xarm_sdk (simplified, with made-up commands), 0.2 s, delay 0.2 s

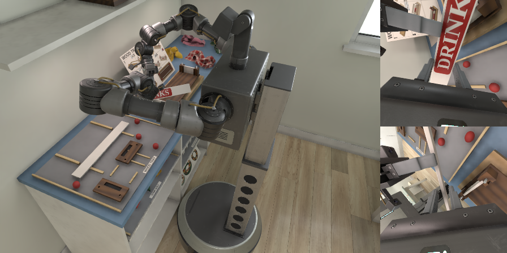R 476 -72 204, -45 46 -77, 55 -54 -64, 26. L 506 -3 186, 54 -54 -65, -46 45 -76, 47. Base. Camera -108 885 948, 27 -69 -67, -92 -39 3
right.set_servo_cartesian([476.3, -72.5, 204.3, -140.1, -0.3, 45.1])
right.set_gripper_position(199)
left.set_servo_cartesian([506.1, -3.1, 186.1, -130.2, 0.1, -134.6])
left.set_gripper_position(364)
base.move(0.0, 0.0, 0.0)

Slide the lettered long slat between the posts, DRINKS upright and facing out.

right.set_servo_cartesian([467.8, -63.9, 191.0, -140.1, -0.4, 45.1])
left.set_servo_cartesian([505.9, -3.0, 186.4, -130.2, 0.0, -134.6])
left.set_gripper_position(286)
base.move(-0.1, 0.0, 0.0)
